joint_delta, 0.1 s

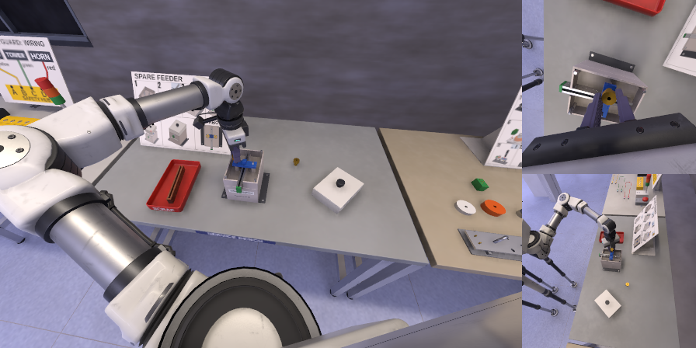R joints -52 110 89 109 71 84 -155, 708 -35 152, 1 0 -100, 99 15 1, 25. Torso joints 594. Base. Camera 246 -17 583, 64 -14 -75, -22 -98 0

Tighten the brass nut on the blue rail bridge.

R498488491502508511611494 B500500500
